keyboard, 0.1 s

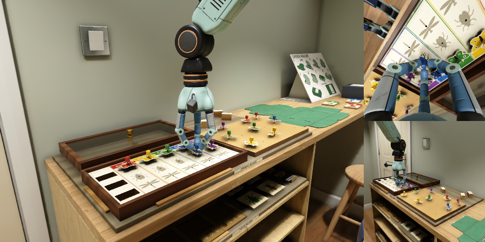R 32 228 606, 0 100 -3, -79 2 62, 16, tips 0 -16 147, 14 8 147, -14 8 147. Base. Camera 291, -1 27 96, 100 3 0

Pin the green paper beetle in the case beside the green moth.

> d2 r7 w2 z9
